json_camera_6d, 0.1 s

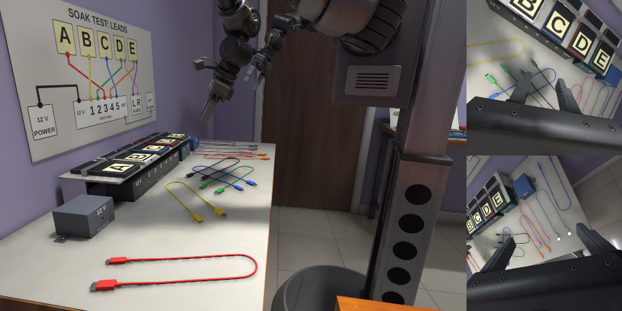R 81 -325 1190, -49 86 15, 38 5 92, 110. L -88 -123 819, -46 81 36, -11 -46 88, 44. Base. Camera 321, 2 -96 -29
{"right": {"position": [0.081, -0.325, 1.190], "rotation": [-0.788, -0.506, 0.351, 0.379, 0.052, 0.924], "gripper": 0.110}, "left": {"position": [-0.088, -0.123, 0.819], "rotation": [-0.879, -0.370, -0.301, -0.109, -0.459, 0.882], "gripper": 0.044}, "base": [0.000, 0.000, 0.000]}

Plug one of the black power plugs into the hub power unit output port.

{"right": {"position": [0.080, -0.325, 1.189], "rotation": [-0.788, -0.506, 0.351, 0.378, 0.052, 0.924], "gripper": 0.110}, "left": {"position": [-0.080, -0.091, 0.835], "rotation": [-0.801, -0.332, -0.499, -0.360, -0.398, 0.844], "gripper": 0.020}, "base": [0.000, 0.000, 0.000]}
